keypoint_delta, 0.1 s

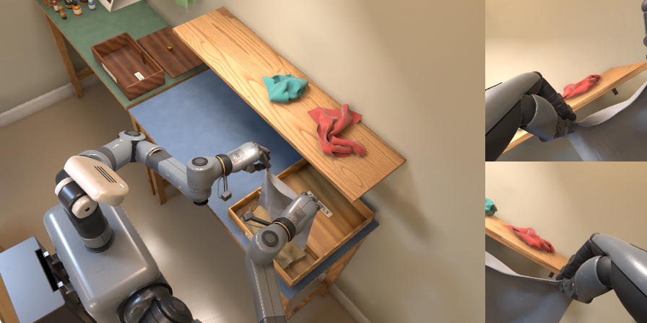R 233 1034 576, 40 76 52, 60 -64 47, 0, tips 15 40 123, 24 49 124, 6 49 126, -13 47 121. L 120 1037 709, 60 76 26, -61 64 -47, 0, tips 13 -37 124, 24 -50 125, 6 -51 125, -13 -47 121. Base. Camera 2259, 4 82 57, 100 -5 0

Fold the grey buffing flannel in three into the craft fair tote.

R500500500500500500500500500t506531484i498480490m500489493r500500500 Lt507472488i498517493m500508496r500499500 B500500500
